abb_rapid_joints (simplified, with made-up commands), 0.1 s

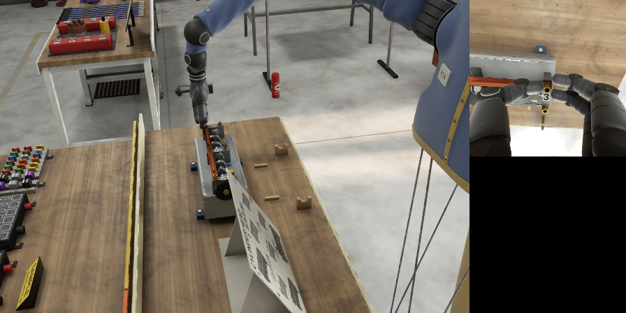R joints 119 57 -145 90 -60 15 -149, 750 -621 175, 0 0 -100, -2 -100 0, 12, tips 0 -18 159, 15 16 160, -15 16 160. Torso joints 820. Base. Camera 873 1090 1081, -12 -84 -52, -98 17 -5
MoveAbsJ [118.6,57.0,-144.8,90.0,-59.9,14.6,-149.5], v10, fine, tool0;
g_MoveTo 11.9;
Set_thumb [0.0,-18.2,158.5];
Set_index [15.2,16.1,159.6];
Set_middle [-15.2,16.3,160.1];
Set_torso [820.2];
Set_base [0.0,0.0,0.0];

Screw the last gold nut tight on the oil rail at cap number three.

MoveAbsJ [118.6,57.2,-144.7,90.3,-60.0,13.9,-148.3], v20, fine, tool0;
g_MoveTo 5.4;
Set_thumb [0.0,-13.2,158.5];
Set_index [15.2,12.1,159.6];
Set_middle [-15.2,11.3,160.1];
